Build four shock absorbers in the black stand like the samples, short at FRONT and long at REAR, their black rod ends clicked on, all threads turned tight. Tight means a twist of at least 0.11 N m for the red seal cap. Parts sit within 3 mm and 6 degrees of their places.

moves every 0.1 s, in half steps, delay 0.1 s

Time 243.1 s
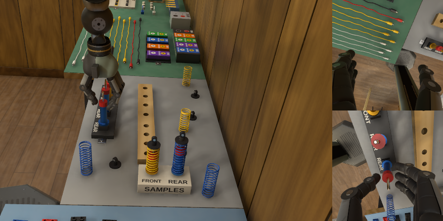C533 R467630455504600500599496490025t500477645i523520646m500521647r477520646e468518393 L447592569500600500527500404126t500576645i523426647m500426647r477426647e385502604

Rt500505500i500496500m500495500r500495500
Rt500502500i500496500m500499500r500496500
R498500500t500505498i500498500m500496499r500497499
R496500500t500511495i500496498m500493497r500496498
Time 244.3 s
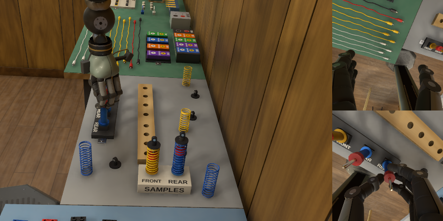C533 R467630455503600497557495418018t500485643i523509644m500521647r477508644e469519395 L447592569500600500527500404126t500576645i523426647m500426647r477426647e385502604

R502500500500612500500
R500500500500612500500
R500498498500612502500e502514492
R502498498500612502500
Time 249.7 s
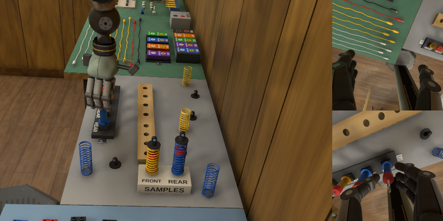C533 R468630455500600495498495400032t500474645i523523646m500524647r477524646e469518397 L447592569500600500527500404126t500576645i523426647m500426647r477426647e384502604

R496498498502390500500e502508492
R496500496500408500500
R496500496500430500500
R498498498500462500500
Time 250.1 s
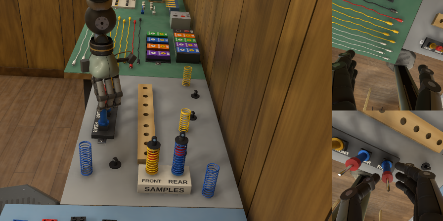C533 R468630455503600496558495418032t500474645i523523646m500524647r477524646e469519396 L447592568500600500527500404126t500576645i523426647m500426647r477426647e385502604

hold
hold
R498498498502498500500t500502500i500499500m500498500r500499500
R496498498502496500500t500505500i500495500m500494500r500495500
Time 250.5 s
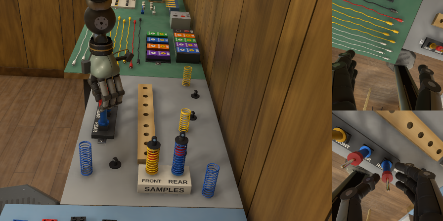C533 R468630455503600497567496426032t500474645i523523646m500524647r477524646e469519395 L447592569500600500527500404126t500576645i523426647m500426647r477426647e385502604

R496500498500496500500r500492500
Rt500505500i500495500m500494500r500495500
Rt500505500i500495500m500494500r500495500
Rt500505500i500495500r500496500
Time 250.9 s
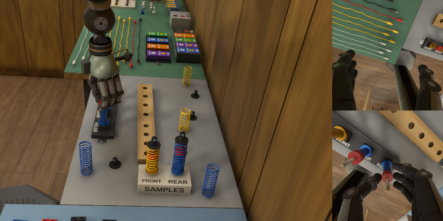C533 R467630455503600497568496427022t500479645i523518647m500519647r477518646e469519395 L447592569500600500527500404126t500576645i523426647m500426647r477426647e385502604

Rt500504499i500499500m500497499r500499500
R496500500t500510496i500497498m500494497r500497498
Rt500515493i500495497m500490496r500494497
R498500500500508500500t500515493
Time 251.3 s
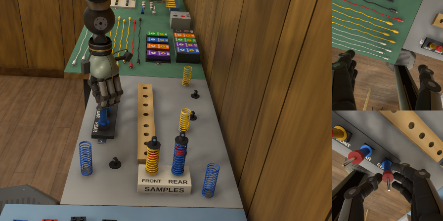C533 R467630455503600497568496427019t500483644i523514645m500520647r477513645e469519396 L447592569500600500527500404126t500576645i523426647m500426647r477426647e385502604

R498498500500548500500t500514494i500495498m500486495r500494498
R500498500500590500500t500512496i500497500m500484495e502508504
R502498500500610500500t500510496r500498500
R502498500500616500500m500483494
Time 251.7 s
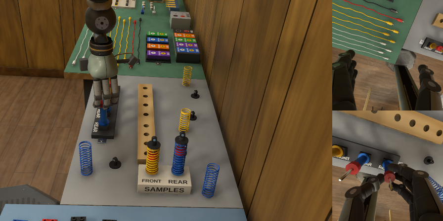C533 R467630455501600496518496402018t500486643i523509644m500521648r477508643e469520395 L447592569500600500527500404126t500576645i523426647m500426647r477426647e385502604

R502500498498614500500t500510496i500498500m500482494r500499500e504516494
R502500498498614500500
R500500498500616500500e499512488
R500500496500616500500
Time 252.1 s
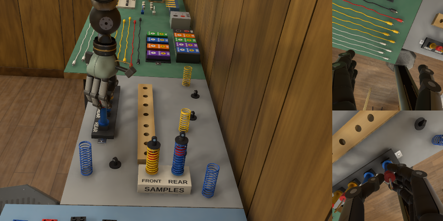C533 R468630455497600497438496422018t500486643i523508644m500521648r477508643e470523393 L447592569500600500527500404126t500576645i523426647m500426647r477426647e384502604

R500498496498616500500
R498500496498614500500
R498500496500614500500e497518480
R498500496500616500500
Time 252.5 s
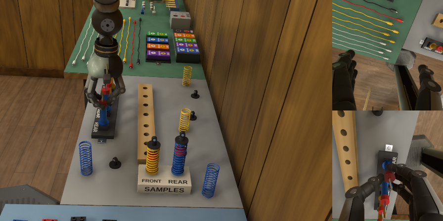C533 R468630455495600499401495486018t500486643i523508644m500521648r477507643e469527390 L447592569500600500527500404126t500576645i523426647m500426647r477426647e384502604

R498500496500614500500m500481493r500499500
R496500496500616500500e495514482
R496498496500616500500
R496498498498616500500
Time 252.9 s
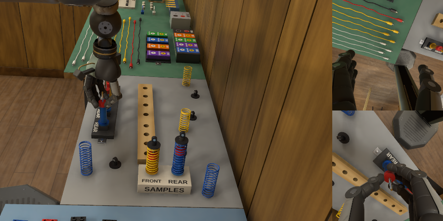C533 R468630454497600503432495573018t500485643i523508644m500521647r477507643e468530384 L447592568500600500527500404126t500576645i523426647m500426647r477426647e385502604

R496500498498616500500e500512494
R496500500500616500500
R494500500500616500500e500504498
R494500498500616500500
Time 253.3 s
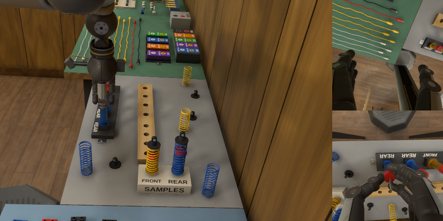C533 R467630454500600504512496599018t500485643i523507644m500521647r477507643e468532383 L447592568500600500527500404126t500576645i523426647m500426647r477426647e384502604

R496498500500616500500
R496500502500612500500e507504512
R498500502500594500500
R498500500500570500500
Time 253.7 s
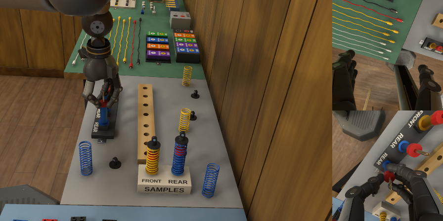C533 R467630454504600503575495566018t500485643i523507644m500521647r477507643e468533384 L447592568500600500527500404126t500576645i523426647m500426647r477426647e384502604

R498500498500540500500
hold
hold
R498500500t500507498m500485495
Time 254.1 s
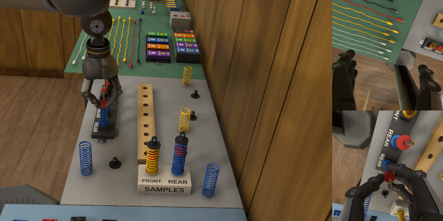C533 R467630454504600502589495546018t500485643i523507644m500521647r477507643e469534385 L447592568500600500527500404126t500576645i523426647m500426647r477426647e385502604

R498502500t500502499m500495499
R498500500t500499500m500501500
Ri500501500r500501500
R498498498500494500500i500502500m500501500r500502500
R500498498500480500500t500499500
R500498498500442500500t500497499i500504500m500503499r500504500
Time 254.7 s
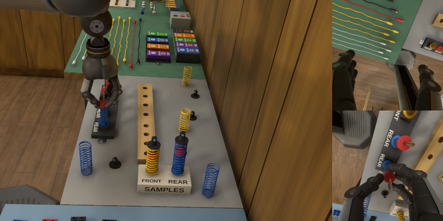C533 R467630454504600502587496549022t500484644i523508644m500523648r477508643e469534385 L447592569500600500527500404126t500576645i523426647m500426647r477426647e385502604

R500500498502408500500t500491500i500511501m500506499r500511501e496492490
R500500496502390500500t500490501i500512502m500505499r500513502
R500498496500388500500t500493501i500511502m500501499r500512502
R500498498500388500500t500497501m500498500r500507502
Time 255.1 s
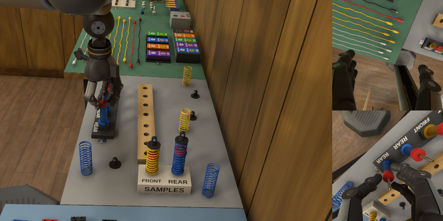C533 R467630454501600504537495593034t500476644i523518645m500528647r477518645e468533383 L447592569500600500527500404126t500576645i523426647m500426647r477426647e385502605

R502498500500386498500i500504501m500497500r500504502e500492504
R502498500502386498500r500502501
R500498500500386500500m500498500e502484510
R500498500500386500500
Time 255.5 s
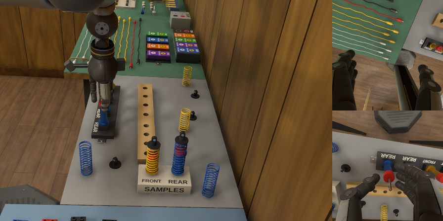C533 R468630454498600504455495589033t500475644i523523646m500525647r477523647e468531384 L447592569500600500527500404126t500576645i523426647m500426647r477426647e384502604

R498498500500386500500
R498500500500388500500e507490518
R498500500502386500500
R498498502502386498500e505482522
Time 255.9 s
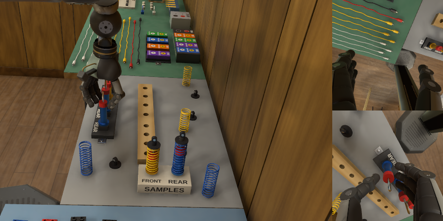C533 R468630454495600501406495535032t500475644i523523646m500524647r477523647e468529386 L447592568500600500527500404126t500576645i523426647m500426647r477426647e385502604

R498498502500390498500
R498498502500408500500
R498500500500432500500
R498498498502462500500
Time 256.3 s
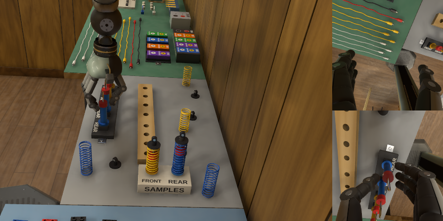C533 R468630455496600498409495459032t500475644i523523646m500524647r477523647e469526391 L447592569500600500527500404126t500576645i523426647m500426647r477426647e385502604

R498498498500486500500
R498498498500498500500
hold
R498498500500500500500t500501500i500499500m500498500r500498500
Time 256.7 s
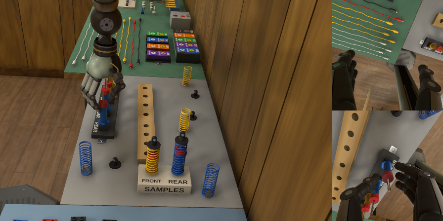C533 R468630455496600497418495443032t500475644i523523646m500524647r477523647e470525391 L447592568500600500527500404126t500576645i523426647m500426647r477426647e385502604

R496498500500492500500t500504500i500496500m500495500r500495500
R496498500500488500500t500508500
R496500498500490500500t500504500i500496500m500495500r500495500
Rt500504500i500496500m500495500r500495500
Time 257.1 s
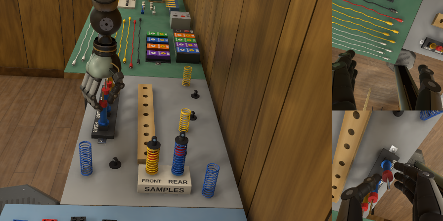C533 R467630455496600497421495439023t500479644i523520646m500520647r477519647e470525392 L447592569500600500527500404126t500576645i523426647m500426647r477426647e385502604

Rt500499500i500496500m500499500r500495500
R498500500i500496500
Rt500503499i500500499m500497499r500499499
R500500500t500510497i500497499m500494498r500497499
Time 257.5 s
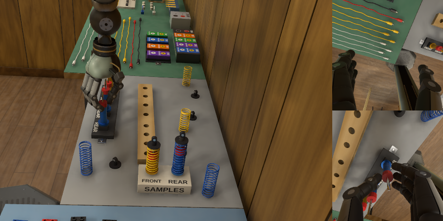C533 R467630455496600497422495438022t500479645i523516646m500519647r477514647e470525392 L447592569500600500527500404126t500576645i523426647m500426647r477426647e385502604

Rt500516494i500495498m500491497r500494497
R500498500500508498500t500516494i500494498m500490497e500496502
R500498500500548498500i500495498m500487496r500495498e500502496
R500500498500592500500t500511496i500496499m500484495
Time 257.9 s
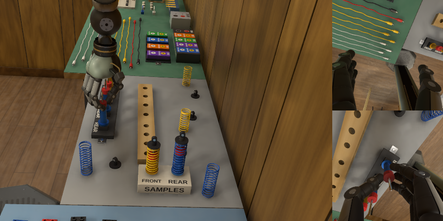C533 R468630455497600497418496443018t500485643i523512644m500521647r477509644e470525392 L447592569500600500527500404126t500576645i523426647m500426647r477426647e385502604

R500500496500612500500m500483495r500498500e497518478
R498500494500618500500r500498500
R498500494500618500500m500482494e495516480
R498500494500616500500i500499500
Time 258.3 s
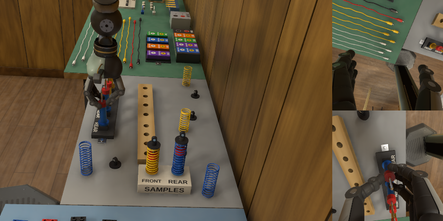C533 R468630455496600501403496522017t500486643i523509644m500521647r477507644e469529387 L447592569500600500527500404126t500576645i523426647m500426647r477426647e385502604

R496500496500618500500e495514484
R496502498500616500500
R496500498500614500500e498510492
R494500498500616502500
